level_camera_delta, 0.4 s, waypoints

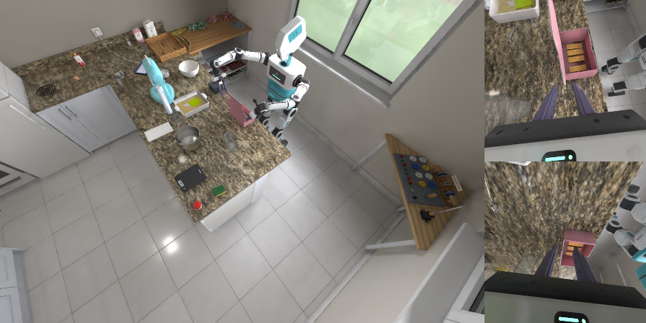R -148 1184 1364, 31 87 -39, 79 0 62, 40. L 78 1185 1075, -31 87 39, 79 0 62, 39. Base. Camera 1378, 1 88 48, 100 -1 0

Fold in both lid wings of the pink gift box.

R518552473500499500500 L484552523500499500500 B500500500
